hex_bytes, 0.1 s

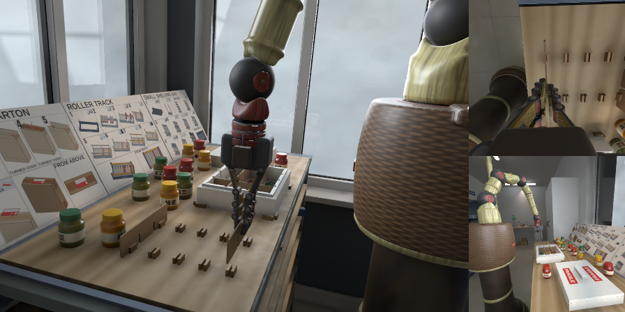R 32 300 622, 0 100 0, -96 0 28, 2. Base. Camera 395, 1 26 97, 100 -6 0

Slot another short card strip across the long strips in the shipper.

789811740800800800FF6800800800
